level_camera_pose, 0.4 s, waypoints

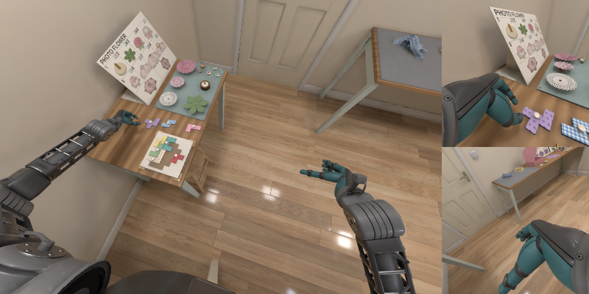R 322 529 146, -46 69 56, 89 30 35, 96, tips 15 -12 123, 21 106 124, 4 106 125, -13 107 122. L -449 733 463, 45 85 27, 50 1 -86, 11, tips 15 -29 124, 15 -66 126, 7 -44 74, -10 -40 66. Base. Camera 1576, 0 92 39, 100 0 0
R581632287454569556589530535096t500500500i500500500m500500500r500500500 L388683366545585527550501414011t500500500i500500500m500500500r500500500 B500500500

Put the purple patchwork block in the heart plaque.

L399694370545585527550501414011r500500499
